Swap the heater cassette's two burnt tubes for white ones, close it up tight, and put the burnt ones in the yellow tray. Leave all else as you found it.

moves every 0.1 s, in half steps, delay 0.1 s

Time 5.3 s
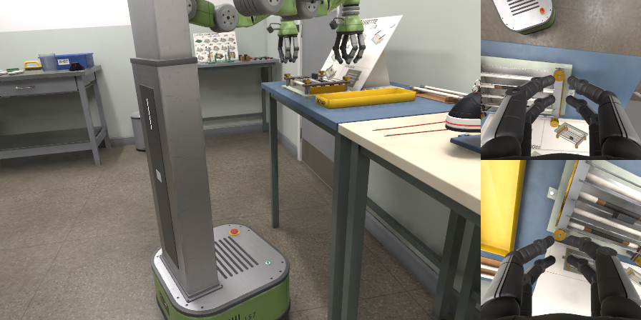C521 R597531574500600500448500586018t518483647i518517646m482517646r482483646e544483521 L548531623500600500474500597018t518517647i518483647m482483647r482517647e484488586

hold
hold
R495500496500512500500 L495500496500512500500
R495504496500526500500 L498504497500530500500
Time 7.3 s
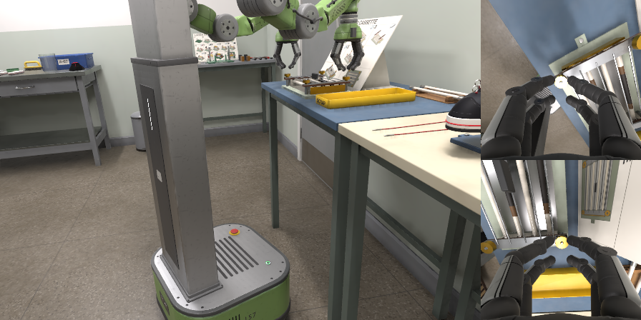C521 R595537572500600500599500513018t518483647i518517646m482517646r482483646e543497520 L546537622500600500594500467018t518517647i518483647m482483647r482517647e482497585

hold
hold
R500516500500502500500 L500514500502478499500
R502532499502506499500 L500528500502462499500
R502532499 L500532500500472500500
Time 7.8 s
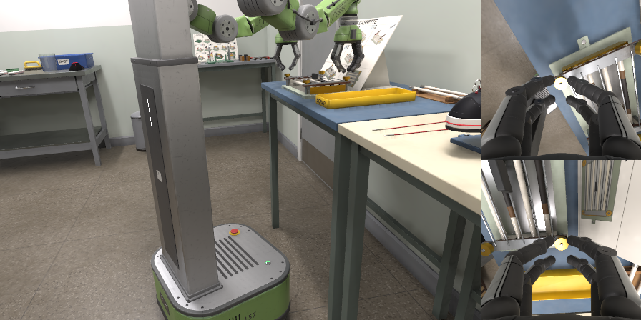C521 R596540573500600500599500511018t518483647i518517646m482517646r482483646e543499520 L546540622500600501598500481018t518517647i518483647m482483647r482517647e482498585

R499524498t500503500i500498500m500498500r500502500 L499528498t500497500i500503500m500503500r500497500
R499516498t500505500i500496500m500496500r500504500 L499518498t500495500i500505500m500505500r500495500
R499508498500500500500t500505500 L497510500t500495500i500506500m500506500r500494500
R499502498t500505500i500496500m500496500r500504500 Lt500495500i500506500m500506500r500494500
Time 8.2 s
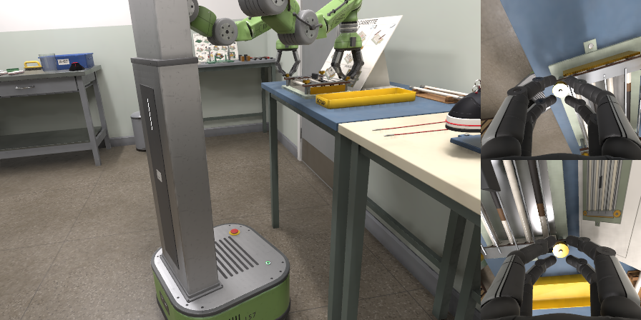C521 R596544573500600500599500511011t518487647i518514646m482514646r482486646e542501520 L547544622500600500599500485010t518513647i518487647m482487647r482513647e481500585

Rt500505500i500496500m500496500r500504500 Lt500495500i500506500m500506500r500494500
Rt500505500i500496500m500496500r500504500 Lt500495500i500506500m500506500r500494500
Rt500505500i500496500m500496500r500504500 Lt500495500i500506500m500501500r500499500
Rt500504500i500496500m500496500r500504500 Lt500496498i500506497m500507497r500493497
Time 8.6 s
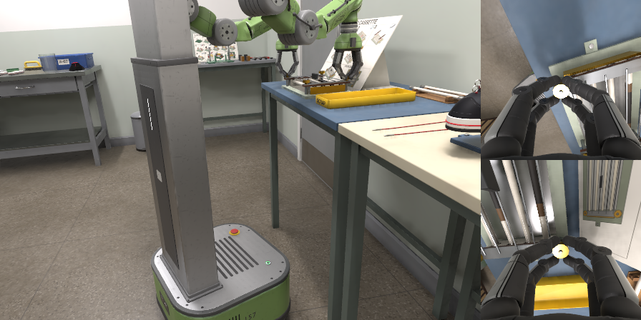C521 R596544573500600500599500511001t518493647i518510646m482510646r482490646e542501520 L547544622500600500599500485000t518508647i518492647m482491648r482509648e481500585

Ri500496500m500496500r500504500 Lt500490494i500515491m500517491r500483491
R499498498i500496500m500496500r500505500 Lt500487492i500520488m500523488r500477488
Rt500505498i500495498m500495498r500505498 Lt500487493i500520489
Rt500513494i500484492m500484492r500516492 L499496498t500488494
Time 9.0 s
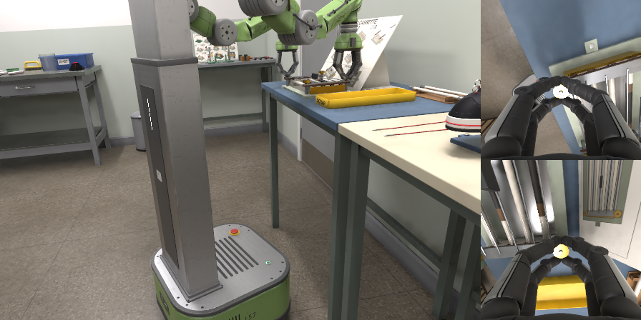C521 R596544573500600500599500511000t519494647i518508647m482507647r482493647e542501520 L547545622500600500599500485000t519505645i518494646m482496645r482507646e481500585

Rt500520489i500474485m500475485r500525485 Li500519490
Rt500522487i500472483m500472483r500527483
Rt500521488m500475485r500524485 L499494498
hold
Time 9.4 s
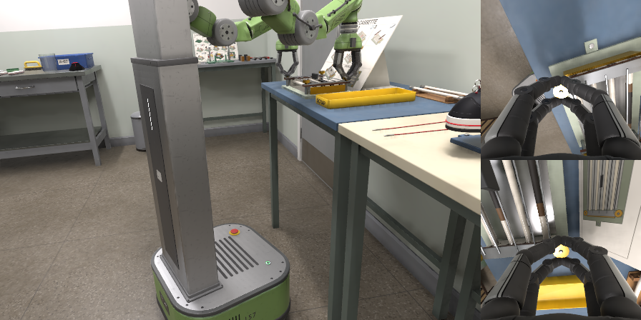C521 R596545573500600500599500511000t519497646i518504645m482504645r482498644e542501520 L547545622500600500599500485000t519505645i518494646m482496645r482507646e481500584

Rt499513493i500482491m500483491r500516492
Rt499515491i500481489m500481489r500518490
Rt499516491i500479488m500479488r500519489 Lt500487494i500521489m500519490r500478488
R499498498500474500500t499519489i500475485m500476485r500523486e502496503 L499494498500472500500t500485492i500525486m500523487r500474485e504506502
R499498498500426500500 L499494498500426500500t500483490i500527483m500525484r500471483
R499496498500392500500r500524485 L499496498500392500500r500472483
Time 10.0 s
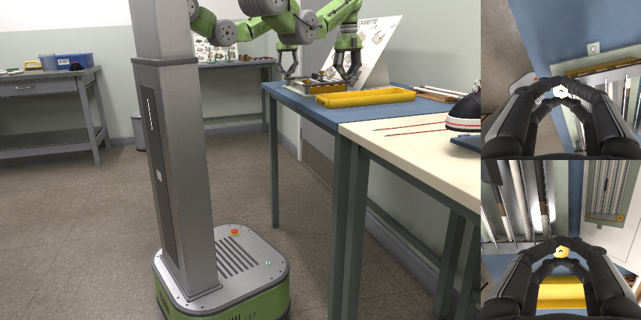C521 R596545573500600500594500535000t519498646i518504645m482502645r482496645e542500520 L547544622500600500599500510000t519505645i518495646m482498644r482504645e481500585

R497498500500382500500t499516491i500478487m500479488r500522487 L499496498500382500500
R497498500502380499500t499518489i500475485m500477486r500525485 L499496498500380497500i500525485m500523486
R499498498502380499500e498480497 L499496498500380497500e497492500
R499498498500380500500 L499496498500380500500
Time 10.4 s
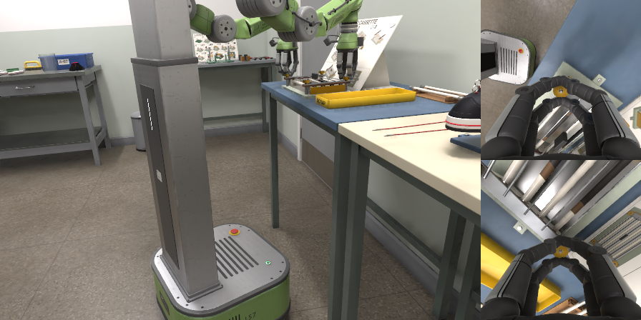C521 R596544573500600501532499595000t519498646i518504645m482502644r482496646e542497519 L547544622501600501555499584000t519503644i518496645m482498644r482504645e480497584

R499498498499380498500 L499498498500380500500t499485492i500525484
R498498497499380498500i500474484r500526483 L497498500500380500500
R498498497500380500500t499518490r500527483 L497498500499380498500
R499498498500380500500 L497498500499380498500
